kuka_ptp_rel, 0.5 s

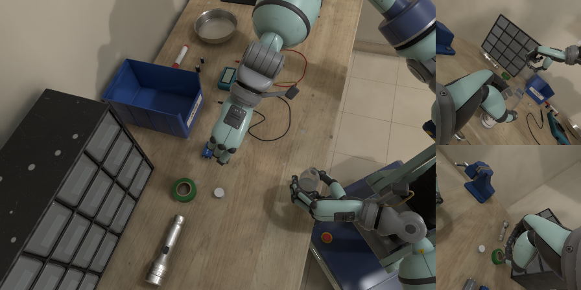R joints -31 129 38 108 100 -33 2, 591 -259 153, 32 -14 -94, 72 67 15, 0, tips 18 36 106, 19 52 108, 7 45 64, -10 42 58. L joints 66 26 -78 129 13 -54 139, 440 -147 81, 0 -95 -30, -100 0 0, 34, tips 15 -20 125, 24 -70 126, 6 -70 125, -10 -40 66. Torso joints 275. Camera 672 58 771, -11 -48 -87, -90 42 -12

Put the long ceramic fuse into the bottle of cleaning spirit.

R: PTP_REL {A1 5.66, A2 -7.13, A3 -0.87, A4 10.90, A5 -14.01, A6 7.57, A7 -2.50}
L: PTP_REL {A1 -0.05, A2 -0.12, A3 -0.01, A4 0.01, A5 -0.08, A6 -0.12, A7 0.01}
L: GRIP(20.1)
L: SET_thumb({thumb_x 0.2, thumb_y -10.5, thumb_z -1.6})
L: SET_index({index_x -0.8, index_y 6.4, index_z -0.7})
L: SET_middle({middle_x 0.1, middle_y 4.2, middle_z -1.4})
